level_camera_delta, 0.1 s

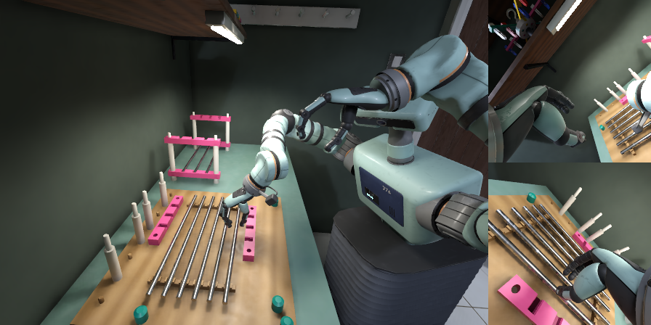R -7 431 512, 7 100 0, -100 7 7, 21, tips 12 23 104, 18 56 106, 3 56 105. L 131 126 381, -42 91 -1, 91 42 3, 43, tips 9 -11 104, 18 -67 106, 4 -67 105. Base. Camera 512, 2 42 91, 100 -4 0

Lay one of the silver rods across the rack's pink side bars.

R500504500500500500499t500500500i500500500m500500500 L500500500500500500500t500500500i500501500m500500501 B500500500
